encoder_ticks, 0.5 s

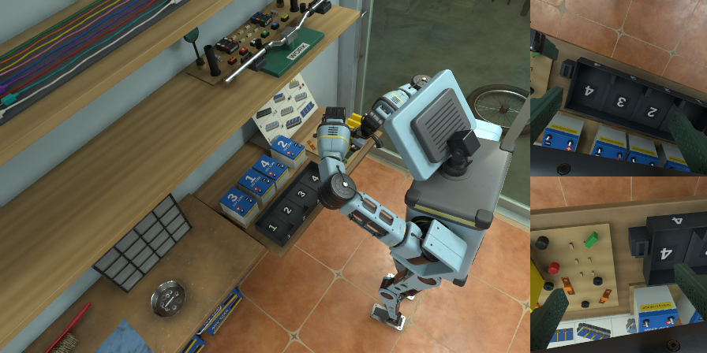R joints 99 47 -86 124 73 -88 75, 426 -180 200, 37 1 -93, -3 100 0, 110. L joints 126 9 -97 78 119 -93 69, 432 0 344, 0 0 -100, 0 100 0, 110. Torso joints 520. Base. Camera 31 865 1474, 42 -45 -79, -84 -53 -14
3171,2581,1067,3457,2878,1048,2902,110,3480,2150,940,2940,3399,985,2827,110,520,0,0,2048

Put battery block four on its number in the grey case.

3169,2551,1067,3437,2874,1044,2910,103,3462,2176,947,2956,3371,981,2726,103,520,0,0,2048
